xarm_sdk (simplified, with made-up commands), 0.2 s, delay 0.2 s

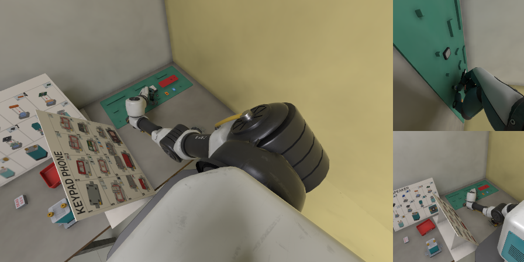R 594 -358 10, -12 -69 -72, 97 -23 6, 0, tips 17 35 106, 19 54 108, 7 44 67, -10 42 59, -22 41 54. Base. Head -50 60. Camera 35 -54 684, 32 -38 -87, -76 -64 0
arm.set_servo_cartesian([593.7, -358.4, 9.6, 175.3, 44.1, 73.4])
arm.set_gripper_position(0)
arm.move_thumb(17.2, 35.3, 106.2)
arm.move_index(19.3, 54.1, 108.3)
arm.move_middle(6.6, 43.9, 66.6)
arm.move_ring(-10.3, 41.6, 59.3)
arm.move_little(-21.8, 41.2, 53.6)
base.move(0.0, 0.0, 0.0)
head.move(-49.9, 60.0)

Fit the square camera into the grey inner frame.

arm.set_servo_cartesian([593.4, -358.2, 7.0, 174.8, 46.1, 73.0])
arm.move_thumb(17.4, 38.8, 104.6)
arm.move_index(18.9, 51.0, 107.1)
arm.move_middle(6.5, 43.8, 67.1)
arm.move_ring(-10.4, 41.8, 59.2)
arm.move_little(-21.4, 41.1, 53.5)
head.move(-49.9, 59.9)
